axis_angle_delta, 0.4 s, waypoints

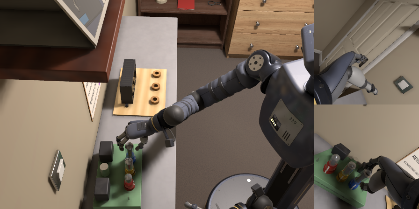R 612 -194 142, 30 -8 -95, 92 -25 31, 43, tips 15 18 124, 24 76 125, 6 76 125, -10 41 64, -22 39 59. L 575 201 315, 84 -54 -2, -53 -84 -13, 96, tips 15 12 123, 21 -106 124, 4 -106 125, -13 -107 122, -28 -104 102. Camera 760 470 1156, -24 -61 -75, -94 35 0

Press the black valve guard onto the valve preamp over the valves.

right position: -0.1 -0.3 2.7; gripper: 4.3; thumb: 0.0 -0.1 0.0; index: 0.0 0.0 0.0; middle: 0.0 0.0 0.0; ring: 0.0 -0.1 0.2; little: 0.0 0.0 0.0
left position: 0.0 0.0 0.0
